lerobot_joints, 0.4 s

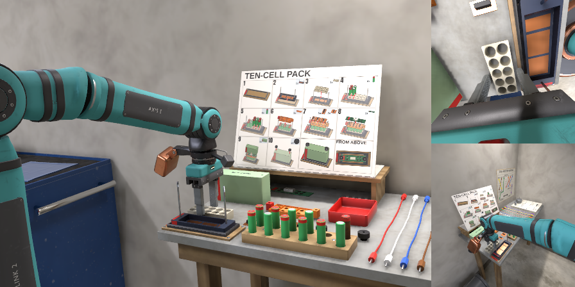R joints -29 -6 113 0 73 -98, 519 252 31, 0 0 -100, -80 -60 0, 57. Base. Camera 140 -806 412, 36 91 -19, 92 -38 -7
{"j1.pos": -28.9, "j2.pos": -5.9, "j3.pos": 113.2, "j4.pos": -0.1, "j5.pos": 72.7, "j6.pos": -98.3, "grip.pos": 52, "forward.pos": 0.0, "left.pos": 0.0, "turn_left.pos": 0.0}

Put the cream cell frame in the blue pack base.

{"j1.pos": -28.9, "j2.pos": -5.9, "j3.pos": 113.5, "j4.pos": -0.1, "j5.pos": 72.4, "j6.pos": -98.2, "grip.pos": 38, "forward.pos": 0.2, "left.pos": -0.1, "turn_left.pos": 0.0}
